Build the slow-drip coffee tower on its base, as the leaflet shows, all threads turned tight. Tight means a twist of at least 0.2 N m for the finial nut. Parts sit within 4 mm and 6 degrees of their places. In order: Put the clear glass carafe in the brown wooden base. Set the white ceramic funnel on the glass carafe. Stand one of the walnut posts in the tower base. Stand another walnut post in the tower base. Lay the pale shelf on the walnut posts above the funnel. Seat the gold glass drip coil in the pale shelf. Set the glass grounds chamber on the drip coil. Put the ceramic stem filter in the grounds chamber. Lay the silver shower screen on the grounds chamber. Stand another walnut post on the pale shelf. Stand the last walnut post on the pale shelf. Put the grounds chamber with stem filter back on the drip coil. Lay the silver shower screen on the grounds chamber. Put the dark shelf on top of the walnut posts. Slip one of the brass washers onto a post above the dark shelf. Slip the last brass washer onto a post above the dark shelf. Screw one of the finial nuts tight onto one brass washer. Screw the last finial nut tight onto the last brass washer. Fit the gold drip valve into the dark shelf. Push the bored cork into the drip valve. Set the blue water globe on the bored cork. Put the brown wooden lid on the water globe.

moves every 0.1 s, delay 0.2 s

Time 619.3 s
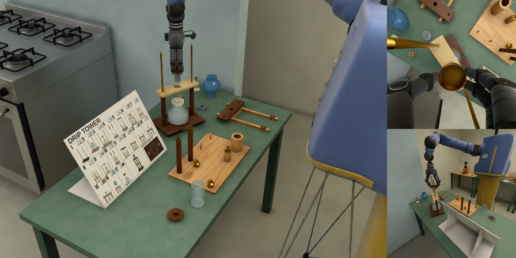C534 R487704674500600500500500400049t500464676i515536678m485535678e589585695

R499505499500500499500
R498512500500500498500
R498518500
R500520499
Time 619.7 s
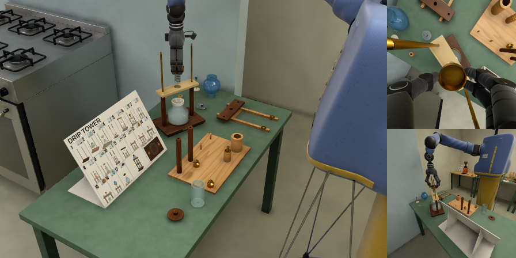C534 R487704674500600500500500400049t500464676i515536678m485535678e589585694

R501521498
R501521498
R501521499
R501520499e492513498
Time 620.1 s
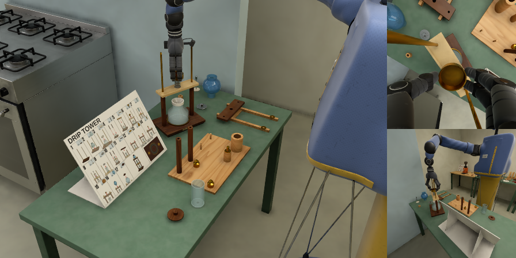C534 R487714675502600500500500400049t500464676i515536678m485535678e586591694

R500516498
R500509498
R501504498
hold
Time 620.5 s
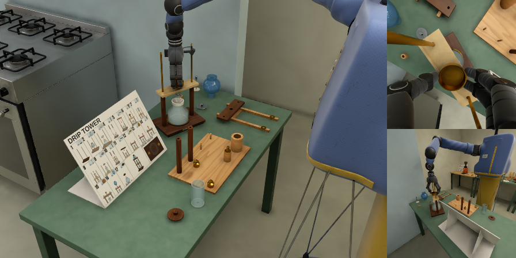C534 R487723675502600500500500400049t500464676i515536678m485535678e584595694

hold
hold
Rt500505499i500496500m500496500
Rt500501500i500500501m500500501
R501499499501500499500t500499500i500502500m500502500
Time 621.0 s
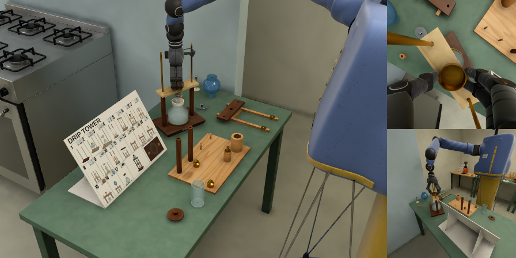C534 R487724675501600500500500400049t500464676i515536678m485535678e584596694

Rt500497500i500503500m500503500
Rt500496500i500504500m500504500
Rt500491500i500508500m500509500
R500499498500500500500t500487500i500512500m500518500
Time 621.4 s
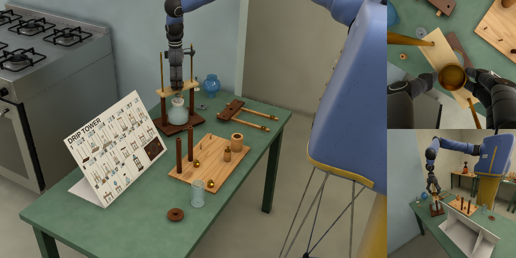C534 R487724675502600500500500400053t500462677i515538678m485536678e584596694

Rm500520500
Rm500517500
R501499499m500511500
Rm500501500
